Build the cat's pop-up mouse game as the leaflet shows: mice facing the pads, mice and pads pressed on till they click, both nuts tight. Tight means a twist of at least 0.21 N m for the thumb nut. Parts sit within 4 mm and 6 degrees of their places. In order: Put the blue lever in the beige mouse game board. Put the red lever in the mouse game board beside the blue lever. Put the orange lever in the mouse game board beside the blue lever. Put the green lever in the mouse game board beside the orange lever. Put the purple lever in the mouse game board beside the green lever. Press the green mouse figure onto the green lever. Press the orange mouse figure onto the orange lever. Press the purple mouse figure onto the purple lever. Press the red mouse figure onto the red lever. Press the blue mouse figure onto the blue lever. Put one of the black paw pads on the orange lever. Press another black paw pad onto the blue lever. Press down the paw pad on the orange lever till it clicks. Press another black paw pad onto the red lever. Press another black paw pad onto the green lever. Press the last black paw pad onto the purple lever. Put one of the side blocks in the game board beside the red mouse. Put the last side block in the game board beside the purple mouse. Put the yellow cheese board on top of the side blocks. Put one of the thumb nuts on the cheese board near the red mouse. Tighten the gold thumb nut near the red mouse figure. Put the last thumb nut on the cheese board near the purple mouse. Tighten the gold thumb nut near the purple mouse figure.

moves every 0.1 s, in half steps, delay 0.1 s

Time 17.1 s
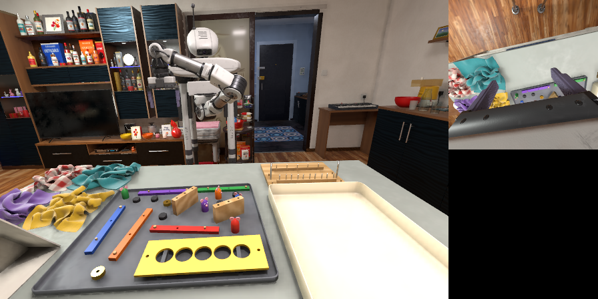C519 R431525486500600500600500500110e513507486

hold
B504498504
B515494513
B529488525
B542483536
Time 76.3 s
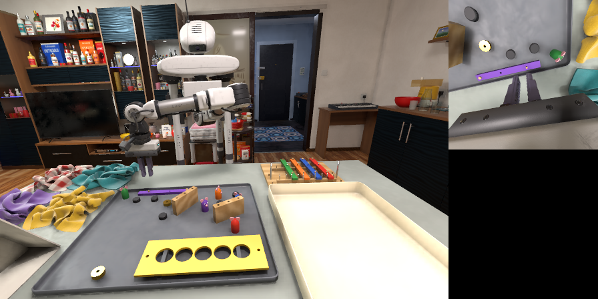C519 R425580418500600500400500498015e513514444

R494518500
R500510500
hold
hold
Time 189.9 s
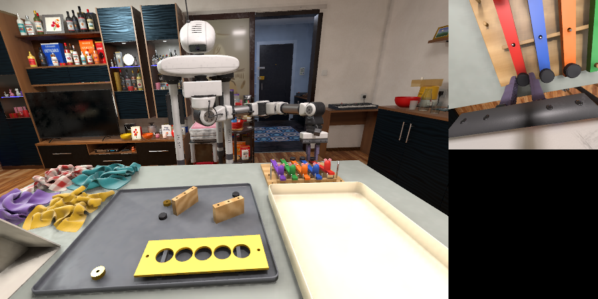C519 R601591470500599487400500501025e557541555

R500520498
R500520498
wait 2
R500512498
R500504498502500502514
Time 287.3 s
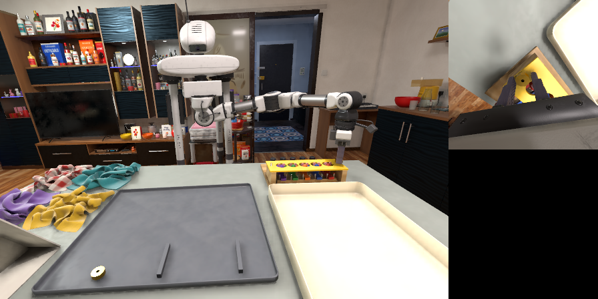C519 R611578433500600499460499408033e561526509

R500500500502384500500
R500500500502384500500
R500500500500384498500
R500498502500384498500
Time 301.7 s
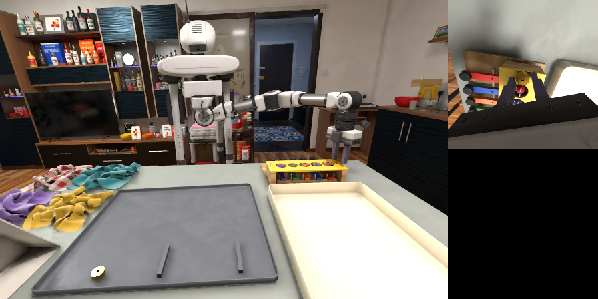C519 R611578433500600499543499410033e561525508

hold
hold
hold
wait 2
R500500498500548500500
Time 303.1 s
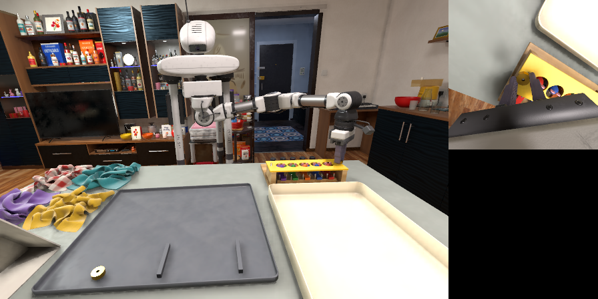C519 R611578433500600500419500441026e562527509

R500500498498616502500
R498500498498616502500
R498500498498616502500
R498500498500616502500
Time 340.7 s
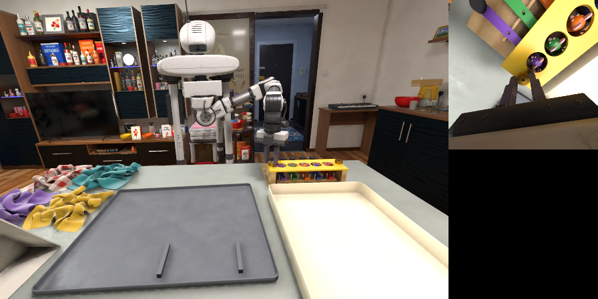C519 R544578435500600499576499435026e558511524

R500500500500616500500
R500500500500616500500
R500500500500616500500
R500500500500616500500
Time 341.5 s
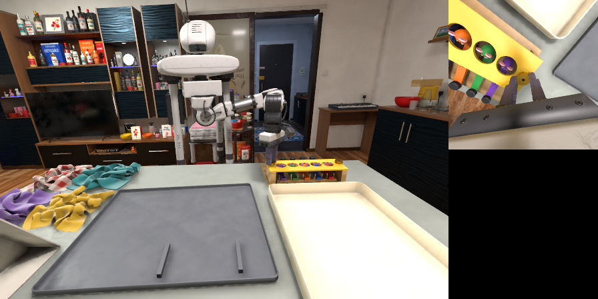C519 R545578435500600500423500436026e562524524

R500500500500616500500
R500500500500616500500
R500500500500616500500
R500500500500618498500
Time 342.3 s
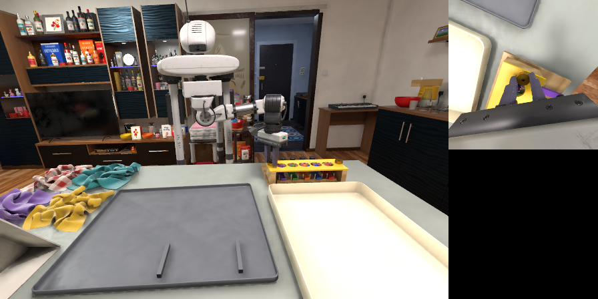C519 R545578435500600500449500586026e563533522

R500500500500618500500e498486500
R500500500500616500500
R500500500500616500500
R500500500500616500500
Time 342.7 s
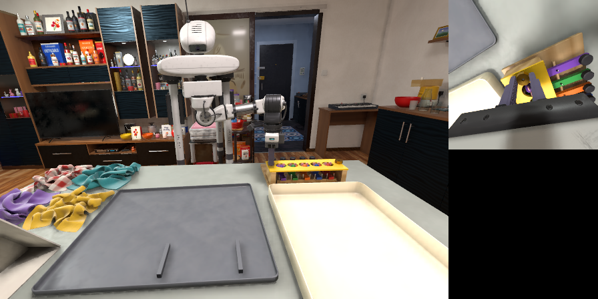C519 R545578435501600500533500594026e563533523

R500500498500616500500
R500500498500618500500
R500500498500610500500
R500500498500568500500
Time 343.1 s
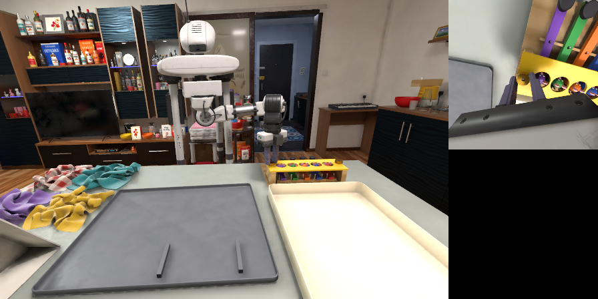C519 R545578435501600499594500535026e563536522

R500500498500524500500
hold
hold
R500500498500500500514
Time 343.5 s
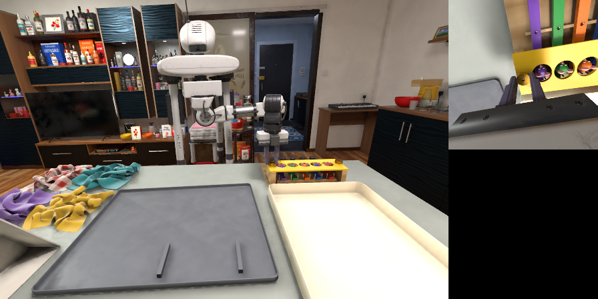C519 R545578435500600499600500505026e564537522

R500500498500500500507
hold
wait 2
R500500500
R500500502500492500500
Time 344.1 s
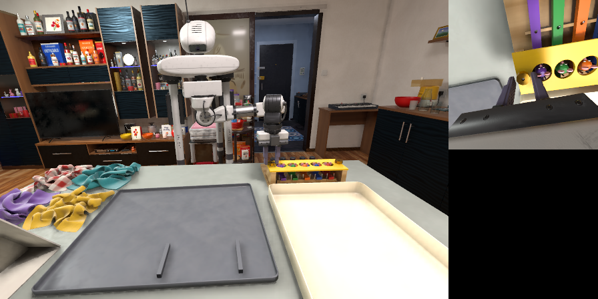C519 R545578434501600499600500505033e563537522

R500500502500454500500
R500500500500414500500
R500498500500396500500
R500498500500394500500
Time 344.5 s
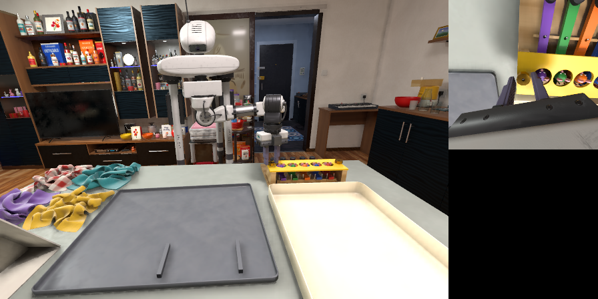C519 R544578435501600500593500537033e563536522

R500500500500394500500
R500500500500392500500
R500500500500392500500
R500500500498394500500
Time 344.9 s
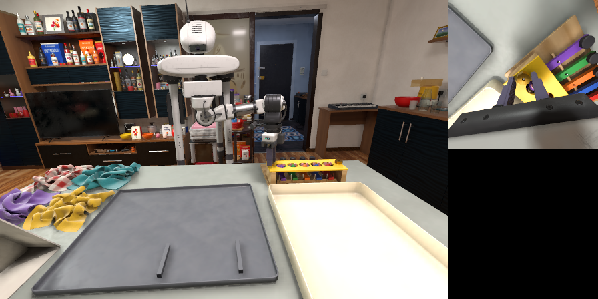C519 R544578435501600500539500592033e563532522

R500500500498394500500
R500500500500394500500e498486500
R500500500500392500500
R500500500500392500500
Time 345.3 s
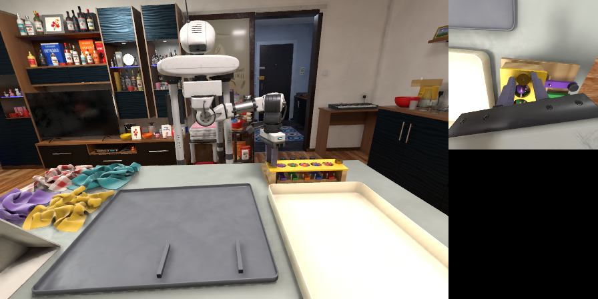C519 R545578435501600500461501592033e563528523

R500500500500394500500
R500500500498394500500
R500500500498392500500
R500500502500392500500
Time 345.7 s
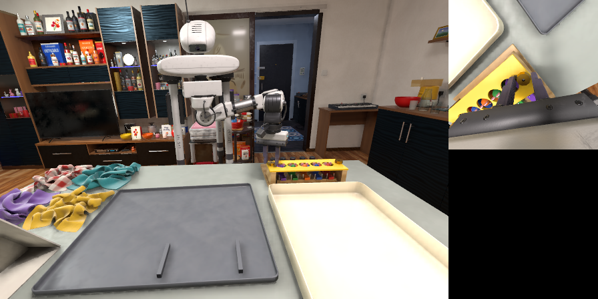C519 R544578434501600500407501536033e562524523

R500498500500394500500
R500500500500394500500
R502500500498392500500
R500500500498392500500
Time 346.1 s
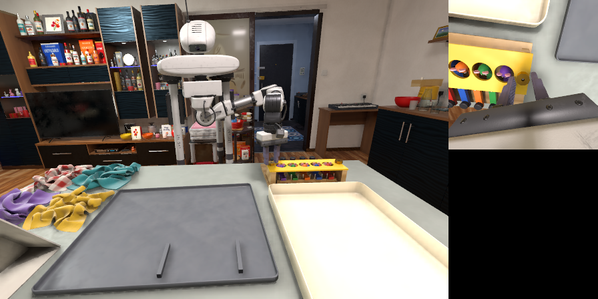C519 R544578434501600500409501459033e560518524

R500500500500394500500
R500500500500402500467
R500500500500438500500
R500498500500476500500
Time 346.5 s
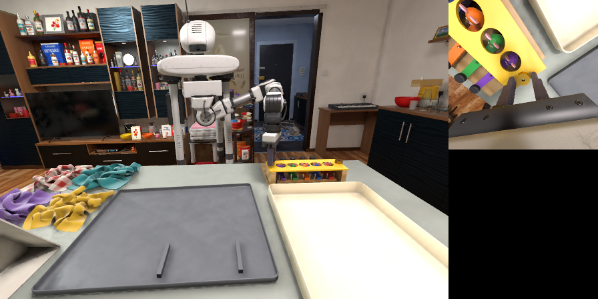C519 R544578434501600500464500407033e558512524

hold
R500500500
hold
hold
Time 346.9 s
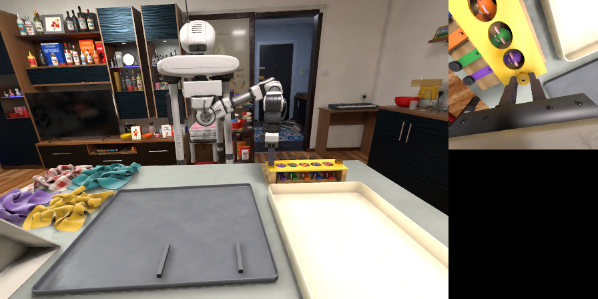C519 R545578434501600500475500403026e558511524

hold
R500500500500546500500
R500500500500592500500e512536503
R500500500500610500500
R500500500500610500500
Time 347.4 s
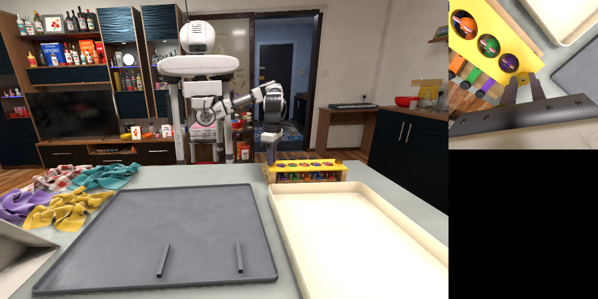C519 R545578435501600500436500423026e559514524

R500500500500610500500
R500500500500610500500
R500500500500612500500
R500500500500612500500
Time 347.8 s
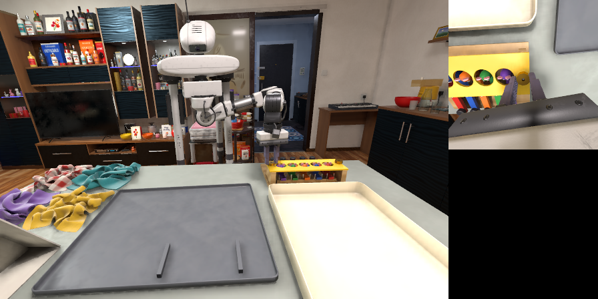C519 R544578435501600500400501495026e561521524

R500500500502610500500
R500500500502610500500
R500500500500610500500
R500500500500610500500
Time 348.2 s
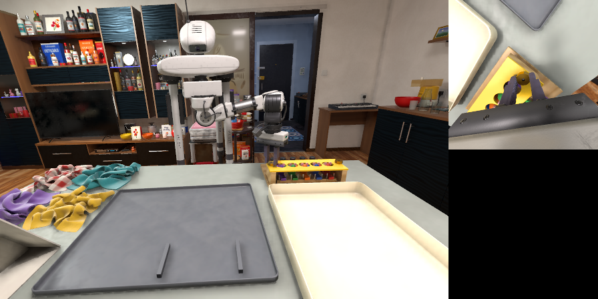C519 R544578435501600500428501570026e562526523

R500500500500612500500
R500500500500612500500
R500500500500610500500
R500500500500610500500
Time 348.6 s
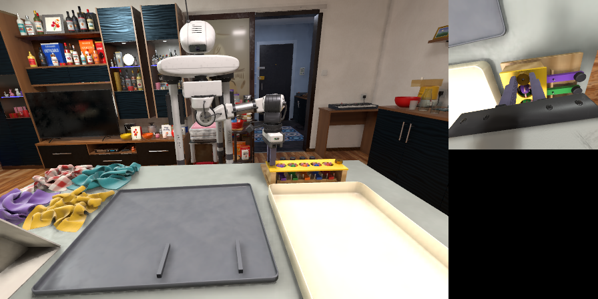C519 R544578435501600499503500600026e563530523

R500500500500612500500
R500500498500606500500
R500500500500568500500
hold
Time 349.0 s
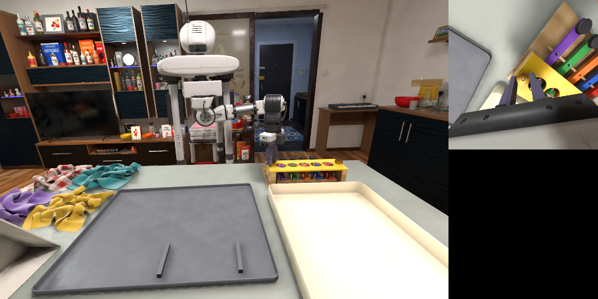C519 R545578435500600499570500571027e563534523

hold
hold
R500500500500504500514
R500500500500504500506
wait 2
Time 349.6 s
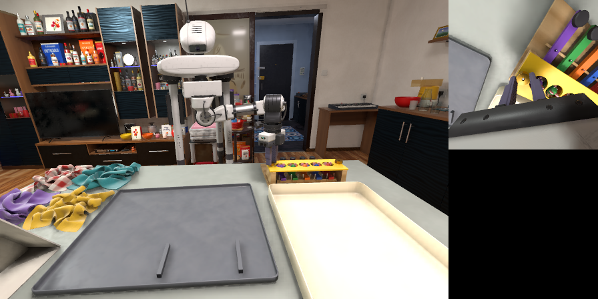C519 R545578435501600499573500568029e563534523

hold
hold
hold
hold
R500484500
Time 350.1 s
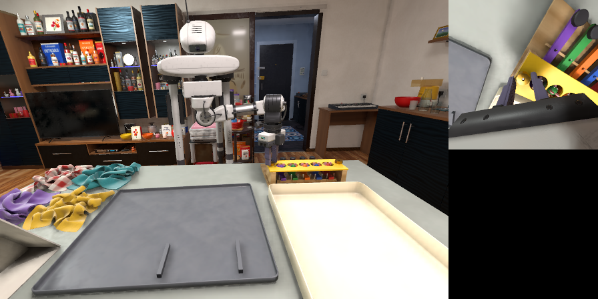C519 R545578435501600499574500567033e563534523

R500462500500500500538e496470496
R498438502e494450502
R494422508e486422505
R481420525e483424521
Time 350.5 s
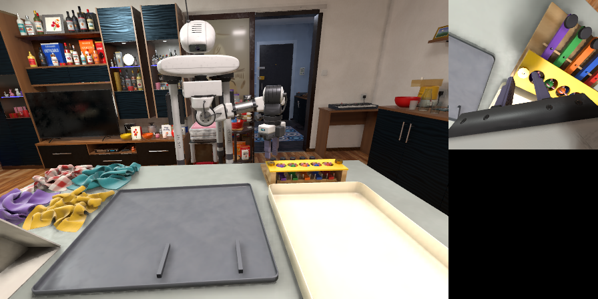C519 R544569435500600499574500567044e563528523

R466428544
R451444559
R444460567
R448474563502500502500
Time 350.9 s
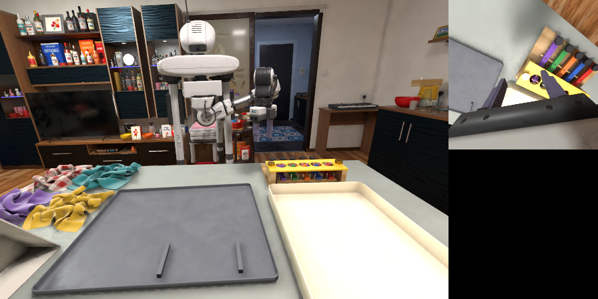C519 R536554445501600499574500567071e559516529

R457482554
R468488540
R476492529
R487496515
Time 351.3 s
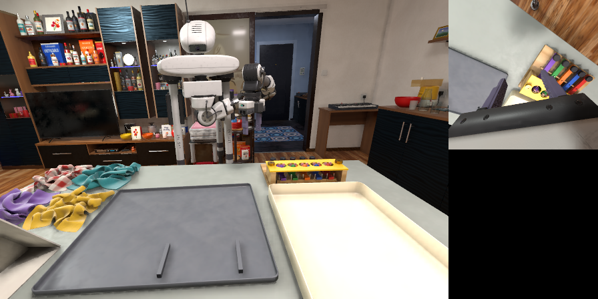C519 R527551455500600499574500567071e558514538

hold
hold
hold
hold
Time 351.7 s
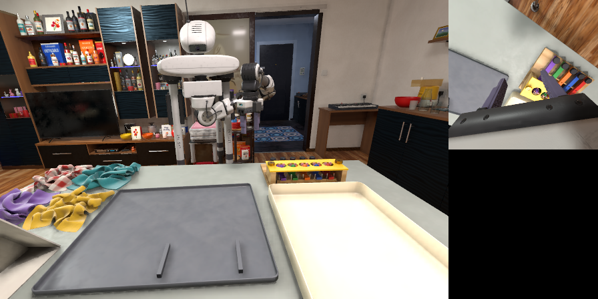C519 R526550457500600500574500567071e557514539

hold
hold
hold
hold
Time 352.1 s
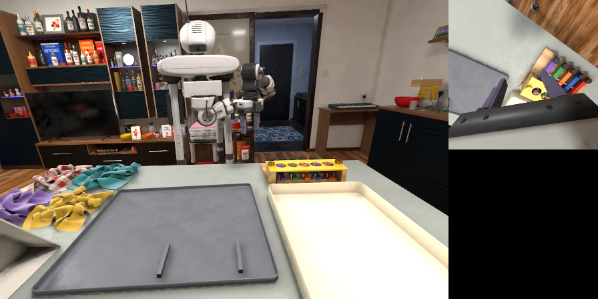C519 R526550456500600500574500567071e557514539

done
